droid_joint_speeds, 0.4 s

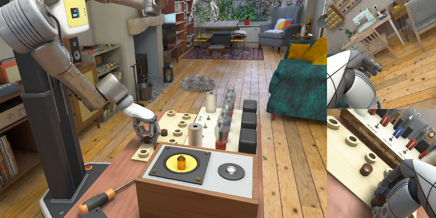R joints 40 69 -106 113 -15 -53 121, 451 -332 26, 0 0 -100, 100 -8 0, 20, tips 15 30 134, 26 66 135, 7 67 135, -11 44 70. L joints 57 46 -45 115 44 -95 65, 677 166 397, 0 0 -100, -100 0 0, 104, tips 9 10 133, 25 -112 135, 7 -113 135, -11 -113 131. Torso joints 859. Camera 607 -1113 488, -11 91 -40, 99 9 -5

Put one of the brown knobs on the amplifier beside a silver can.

[0.08, 0.07, 0.06, 0.24, 0.25, -0.23, -0.04, 0.96, 0.000, -0.002, 0.001, -0.001, -0.003, -0.001, 0.000, 0.000, 0.000, 0.000, 0.000, -0.007, 0.00, 0.00, 0.00, 0.00, 0.00, 0.00, 0.00, 0.00, 0.000, 0.000, 0.000, 0.000, 0.000, 0.000, 0.000, 0.000, 0.000, 0.000, 0.000, 0.000, 0.000]
